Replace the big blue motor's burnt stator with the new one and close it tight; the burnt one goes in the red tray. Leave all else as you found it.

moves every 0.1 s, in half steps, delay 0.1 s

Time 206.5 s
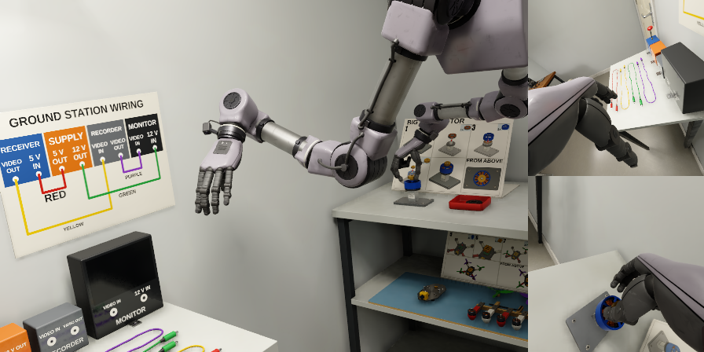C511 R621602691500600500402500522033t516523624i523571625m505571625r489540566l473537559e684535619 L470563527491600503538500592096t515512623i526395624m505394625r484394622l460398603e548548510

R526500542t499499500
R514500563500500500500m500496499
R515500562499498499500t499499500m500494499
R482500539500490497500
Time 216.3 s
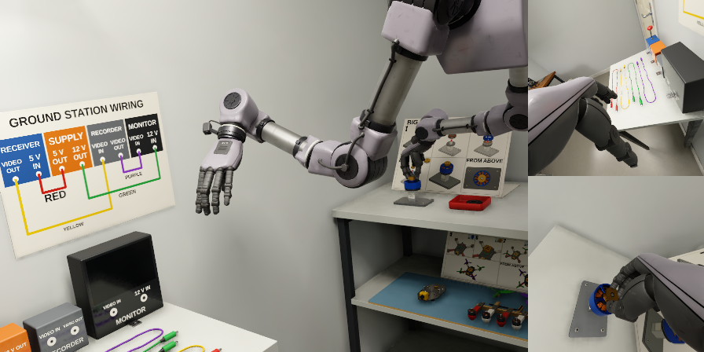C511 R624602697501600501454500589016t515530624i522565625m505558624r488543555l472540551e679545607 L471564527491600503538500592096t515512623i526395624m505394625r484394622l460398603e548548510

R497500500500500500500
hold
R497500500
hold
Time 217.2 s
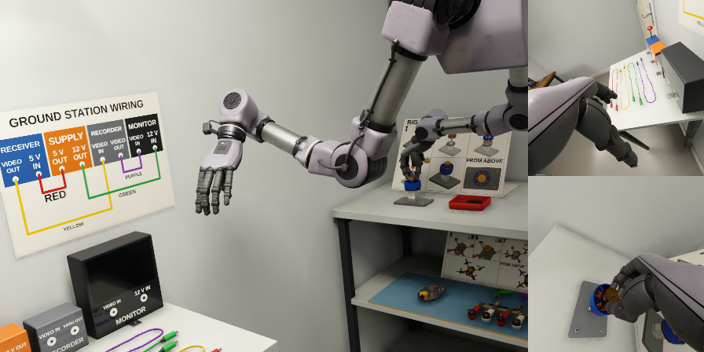C511 R624602697500600501454500589020t515527624i522566625m505559624r488543555l472540551e679545607 L470564527491600503538500592096t515512623i526395624m505394625r484394622l460398603e548548510

R496500499499498501500i500501500m500501500
R496500499499496501500t501499500i500503500m500502500
Rt501495499i501506500m500509500r500499503l500499502
R496498499t500491499i501509500m500515500r500498506l500499504
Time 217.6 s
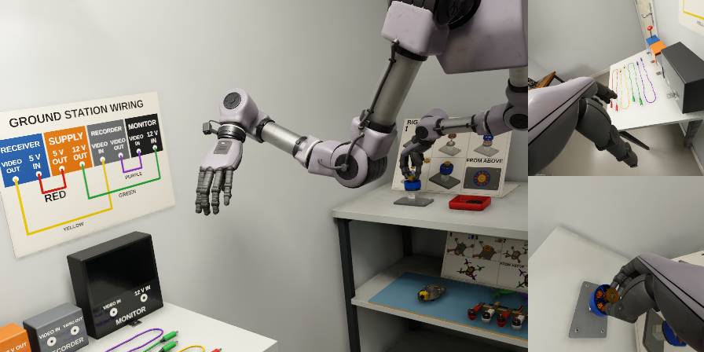C511 R623602697500600500452500588027t515525624i523570625m505563624r488542556l472540551e680544608 L470563527491600503538500592096t515512623i526395624m505394625r484394622l460398603e548548510

R499486499501498499500t500488500i501511500m500517500r500498508l500499505
R501470499504498499500t500490501i501511501m500513501l500499505
R501444496514500497500t500491501i501511500m500510501r500499504l500499504
R500426489525502497500t500491501i501511500m500509501l500499503
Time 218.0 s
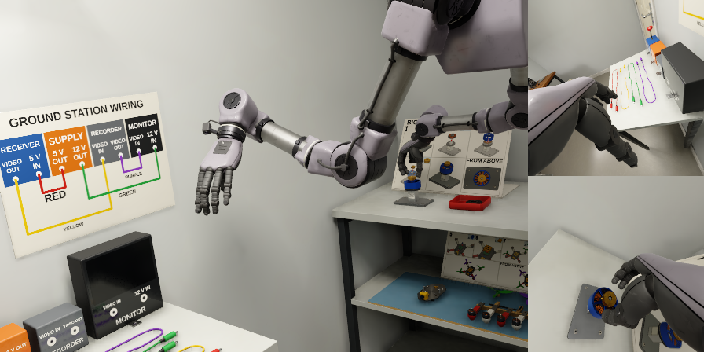C511 R623596696501600505452496587056t515512624i524584626m505582625r489540564l473538557e683543607 L470563527491600504538500592096t515512623i526395624m505394625r484394622l460398603e548548510

R497414477532502495500t500492500i501508500m500508500r500500502
R495416468534502497500i500504500l500500501
R492422453535502495500i500500499m500502500
R492434439535502495500i500498500
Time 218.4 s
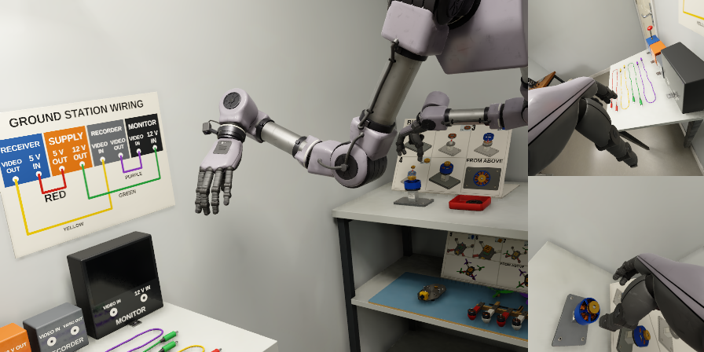C511 R622578691504596528453477585070t515505624i525591625m505589625r489540566l473538559e691543601 L470563527491600504538500592096t515512623i526395624m505394625r484394622l460398603e548548510

R490464432531502497500
R490496435528502497500
R493520455521502498500
R497528477516502498500
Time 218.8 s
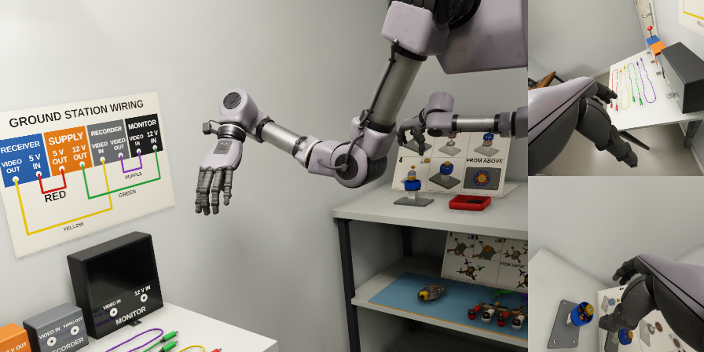C511 R620575679507588547453461580070t515504624i524589626m505590625r489540566l473538559e690549585 L470563527491600503538500592096t515512623i526395624m505394625r484394622l460398603e548548510

R500520494
hold
hold
hold
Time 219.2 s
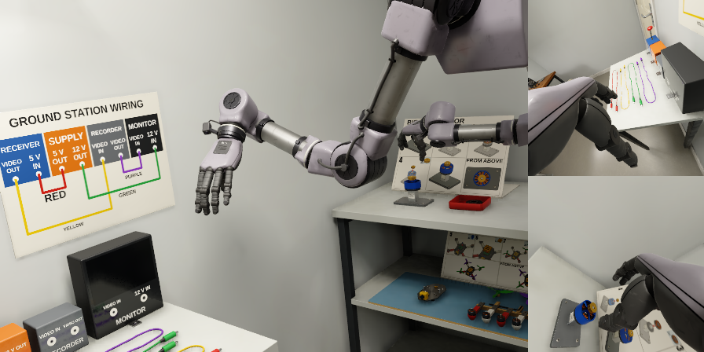C511 R620577679507587550453459578070t515504624i524589626m505590625r489540566l473538559e689550582 L470563527491600503538500592096t515512623i526395624m505394625r484394622l460398603e548548510

hold
hold
hold
hold
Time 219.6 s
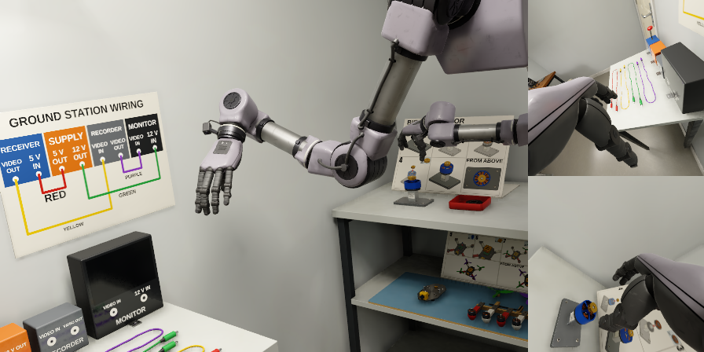C511 R620577679507587549453459578070t515504624i524589626m505590625r489540566l473538559e689550582 L470563527491600503538500592096t515512623i526395624m505394625r484394622l460398603e548548510

hold
hold
hold
hold
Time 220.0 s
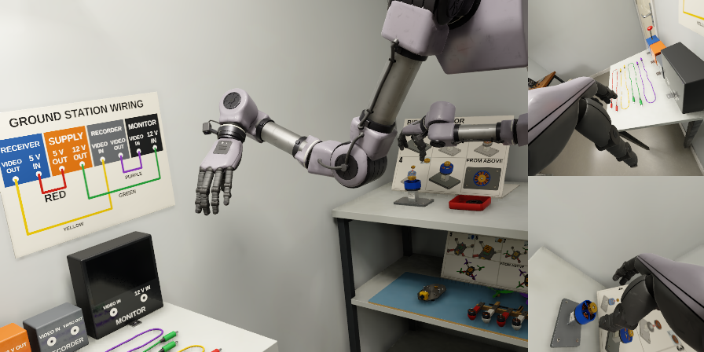C511 R620577679507587549453459578070t515504624i524589626m505590625r489540566l473538559e689550582 L470563527491600503538500592096t515512623i526395624m505394625r484394622l460398603e548548510

done
